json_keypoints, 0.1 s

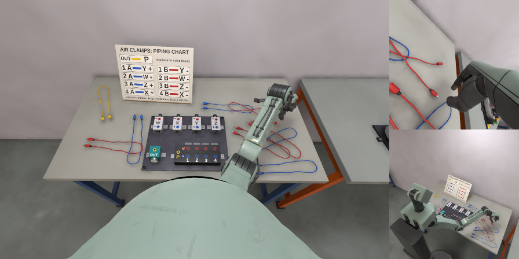R 663 -452 87, -18 -33 -93, 84 -53 3, 10, tips 20 36 149, 21 77 150, 8 53 90, -13 48 79. Base. Head 0 56. Camera 101 0 782, 56 0 -83, 0 -100 0
{"arm": {"points": [684.6, -412.0, 197.7, 650.4, -443.6, 86.1, 675.9, -459.7, 87.0], "thumb": [19.7, 35.6, 148.7], "index": [20.8, 76.7, 150.1], "middle": [8.2, 52.8, 90.1], "ring": [-13.4, 48.4, 79.2]}, "base": [0.0, 0.0, 0.000], "head": [0.001, 0.977]}

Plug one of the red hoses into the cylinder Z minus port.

{"arm": {"points": [698.3, -390.9, 172.5, 654.0, -437.6, 70.2, 678.9, -453.6, 70.9], "thumb": [20.1, 36.4, 148.0], "index": [20.6, 77.2, 150.1], "middle": [8.2, 52.8, 90.3], "ring": [-13.3, 48.4, 79.4]}}
